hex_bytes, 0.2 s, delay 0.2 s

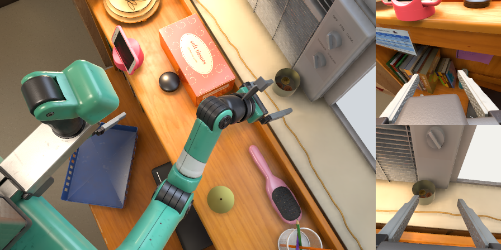R 235 886 359, 73 56 39, 47 0 -88, 80. L -237 1065 398, 55 54 64, 76 0 -65, 80. Base. Camera 1550, 0 95 30, 100 0 0

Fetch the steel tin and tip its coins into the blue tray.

8008008008008008000008008008008008008000008247A785C
